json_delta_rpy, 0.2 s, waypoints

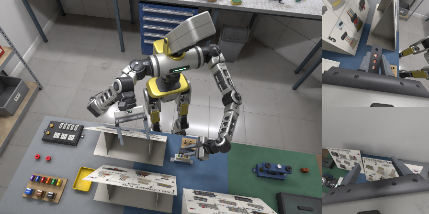R 499 -338 487, 82 -4 -57, -5 -100 0, 89. L 498 -80 166, -32 -64 -70, -89 45 0, 28. Base. Camera 842 -367 1229, -51 19 -84, 31 95 3

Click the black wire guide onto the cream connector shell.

{"right": {"position": {"x": 0.3, "y": 0.3, "z": 0.0}}, "left": {"position": {"x": -3.8, "y": -8.4, "z": -10.0}, "rotation": {"roll": -0.1, "pitch": 0.0, "yaw": 0.0}, "grip": 0.16}, "base": {"forward": 0.3, "left": 0.0, "turn_left": 0.0}}
